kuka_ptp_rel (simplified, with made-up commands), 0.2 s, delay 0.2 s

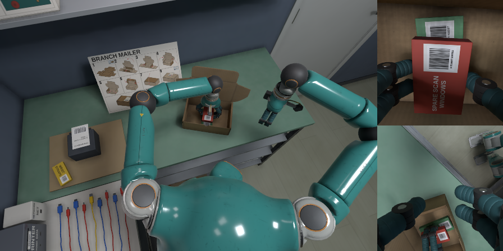R joints 100 65 -61 110 110 -102 -89, 391 -168 265, -1 0 -100, -94 34 0, 31, tips 0 -24 145, 12 23 147, -12 24 147. L joints 94 35 -82 81 93 -81 -29, 498 47 63, 0 0 -100, 5 100 0, 50, tips 0 33 145, 12 -33 146, -12 -33 146. Torso joints 484. Base. Camera -42 102 959, 46 4 -89, 11 -99 1

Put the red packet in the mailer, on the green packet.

R: PTP_REL {A1 -0.02, A2 0.05, A3 0.02, A4 0.00, A5 0.00, A6 0.00, A7 -0.05}
R: GRIP(30.5)
L: PTP_REL {A1 -0.36, A2 -0.33, A3 -0.15, A4 -0.34, A5 -0.34, A6 0.31, A7 -0.06}
L: GRIP(34.8)
